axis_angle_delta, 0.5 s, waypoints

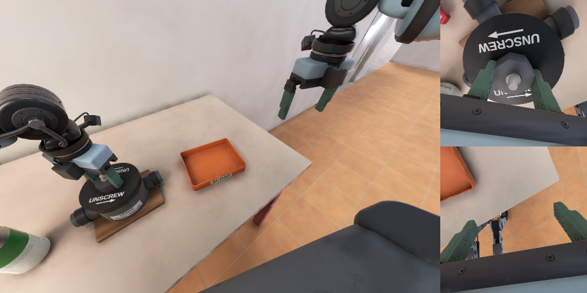R 468 -337 250, 0 0 -100, 0 -100 0, 110. L 496 192 124, 0 0 -100, -46 -89 0, 49. Base. Camera 213 -25 461, 66 -22 -72, -31 -95 0

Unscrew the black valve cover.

right position: 0.1 0.1 0.0
left position: 0.0 0.0 0.0; rotation: 0.00 0.00 1.00 41.6; gripper: 3.9
base: 0.0 0.0 0.0
